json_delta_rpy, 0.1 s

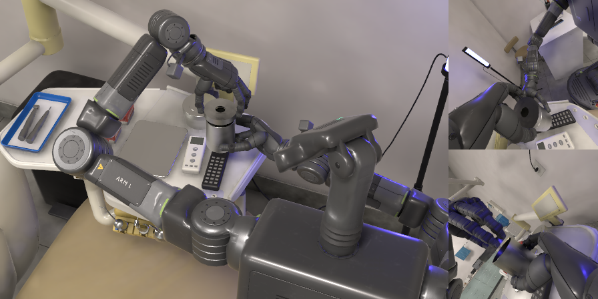R 381 346 92, -50 87 0, 87 50 0, 59, tips 16 10 124, 24 84 126, 6 84 126, -10 43 56, -22 42 51. L 378 349 175, -2 2 -100, -34 94 2, 66, tips 16 -7 125, 24 -88 126, 6 -88 125, -10 -43 56, -22 -42 51. Camera -662 -95 1208, 64 27 -72, 37 -93 -1

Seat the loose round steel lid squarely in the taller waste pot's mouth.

{"right": {"grip": 0.46}, "left": {"position": {"x": 0.3, "y": -0.5, "z": -0.6}, "grip": 0.53}}
